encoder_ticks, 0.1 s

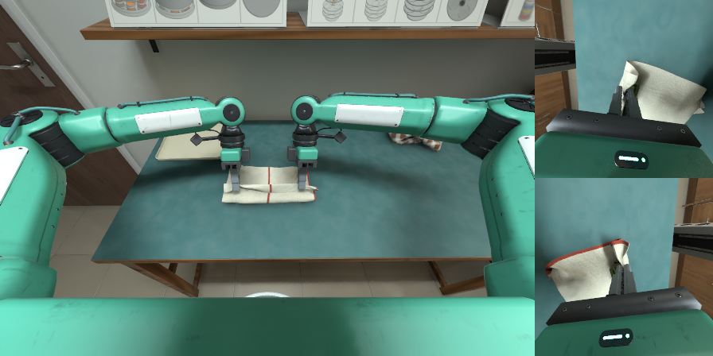R joints 93 31 -98 102 116 -92 -22, 476 -101 839, -44 0 -90, -90 -2 44, 2. L joints 88 31 -92 102 113 -95 -16, 471 91 839, -44 -2 -90, 90 2 -44, 8. Torso joints 497. Base. Head 0 50. Camera 132 0 1283, 64 0 -77, 0 -100 0
3109,2403,928,3208,3364,1002,1798,2,3051,2400,1001,3213,3332,969,1861,8,497,0,0,2048,2047,2618

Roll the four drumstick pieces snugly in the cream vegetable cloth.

3097,2390,930,3164,3385,979,1772,0,3042,2388,1002,3173,3349,951,1837,5,497,0,0,2048,2047,2616
